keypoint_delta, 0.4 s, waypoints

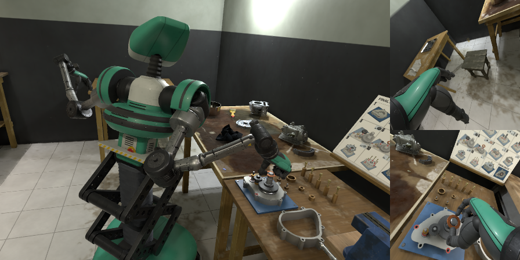R 308 484 752, -7 97 25, 99 3 16, 19, tips 17 22 107, 18 69 108, 6 44 68, -10 42 60, -21 40 54. L -676 413 1496, 0 100 0, -50 0 -86, 96, tips 15 12 123, 21 -106 124, 4 -106 125, -13 -107 122, -28 -104 102. Base. Camera 581, 2 39 92, 100 -6 0

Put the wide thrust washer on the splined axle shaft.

R500518499506501501497500500t499501499i500497499m500500500r500500500l500500500 L500500500 B500500500
